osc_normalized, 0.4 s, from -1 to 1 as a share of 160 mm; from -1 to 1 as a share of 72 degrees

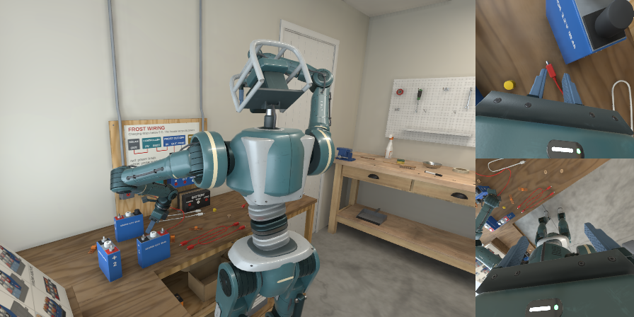R 337 -103 638, 0 0 -100, 0 -100 0, 110. L 469 359 48, 17 44 -88, 93 -37 0, 31. Base. Camera -692 454 654, 88 -42 -22, -42 -91 3

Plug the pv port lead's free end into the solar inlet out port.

[0.000, 0.000, 0.000, 0.000, 0.000, 0.000, -1.00, -0.003, 0.017, -0.009, 0.000, 0.000, 0.090, 0.43, 0.000, 0.000, 0.000]
